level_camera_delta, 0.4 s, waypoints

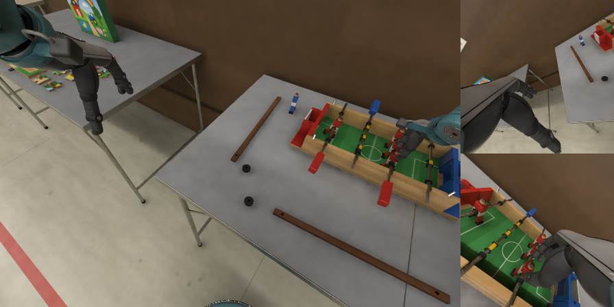R 485 449 377, -2 100 0, 59 1 81, 35, tips 15 22 125, 21 72 125, 5 72 126. L -214 237 305, 0 100 -3, -8 -3 -100, 96, tips 15 12 123, 21 -106 124, 4 -106 125. Base. Camera 556, 0 77 63, 100 0 0

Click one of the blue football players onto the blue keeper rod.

R557470495500467500499t500500500i500499500m499499499 L500500500 B500500500
